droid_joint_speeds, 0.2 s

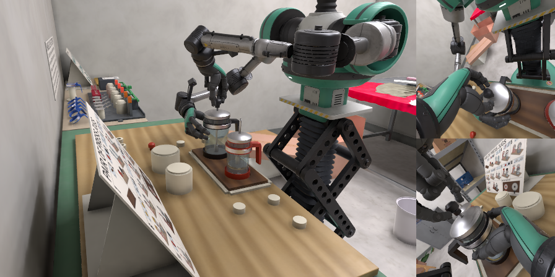R joints 23 39 -34 90 117 -65 -8, 392 -56 122, -60 72 -34, 77 64 0, 93, tips 15 -7 124, 24 101 125, 6 102 125, -10 40 66, -21 39 59. L joints 89 20 -86 85 122 -83 -77, 384 -46 227, 0 0 -100, 77 64 0, 34, tips 15 -22 124, 24 -72 125, 6 -71 126, -10 -40 65, -22 -39 58. Torso joints 325. Base. Camera 799 831 466, -38 -85 -36, -92 40 1

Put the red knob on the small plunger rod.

[0.18, 0.02, 0.08, -0.22, 0.09, -0.22, -0.02, 0.27, 0.001, 0.037, 0.001, 0.000, -0.043, 0.001, 0.000, -0.040, 0.000, 0.000, 0.000, 0.000, 0.000, 0.000, 0.000, 0.20, 0.09, 0.03, 0.06, 0.16, -0.04, 0.14, 0.65, 0.000, 0.000, 0.000, 0.000, 0.000, 0.000, 0.000, 0.000, 0.000, 0.000, 0.000, 0.000, -0.001, 0.000, 0.006, -0.006, 0.000, 0.000, 0.00]
